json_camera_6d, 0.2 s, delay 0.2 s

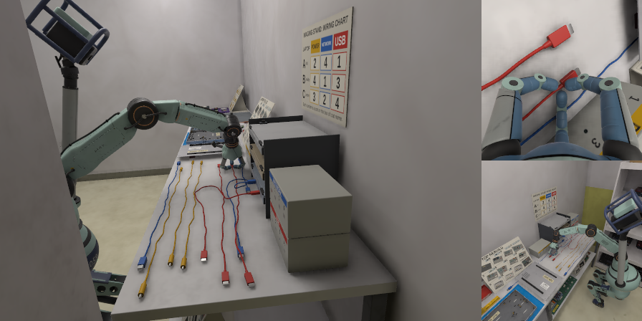R -40 30 1361, -1 67 74, 79 -45 41, 13, tips 0 -15 132, 12 7 132, -12 7 132. Base. Camera 448, -6 -95 -31
{"arm": {"position": [-0.040, 0.030, 1.361], "rotation": [-0.607, -0.592, 0.529, 0.794, -0.447, 0.412], "gripper": 0.013, "thumb": [0.000, -0.015, 0.132], "index": [0.012, 0.007, 0.132], "middle": [-0.012, 0.007, 0.132]}, "base": [0.000, 0.000, 0.000]}

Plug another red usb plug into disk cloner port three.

{"arm": {"position": [-0.039, 0.034, 1.363], "rotation": [-0.607, -0.592, 0.530, 0.794, -0.447, 0.411], "gripper": 0.005, "thumb": [0.000, -0.010, 0.133], "index": [0.009, 0.005, 0.133], "middle": [-0.008, 0.004, 0.132]}, "base": [0.000, 0.000, 0.000]}
